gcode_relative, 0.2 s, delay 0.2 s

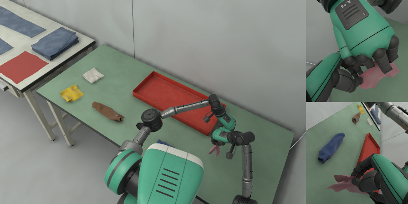R 506 -48 215, 24 0 -97, 0 100 1, 0, tips 15 40 124, 23 54 125, 6 52 125, -10 43 56, -22 42 51. L 586 -47 213, 10 0 -100, 0 100 0, 0, tips 16 -35 124, 24 -50 125, 6 -48 125, -10 -43 56, -22 -42 51. Base. Camera -223 -145 1274, 53 38 -76, 61 -79 3

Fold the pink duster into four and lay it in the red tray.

M100 (base) 24.7 17.8 0.6
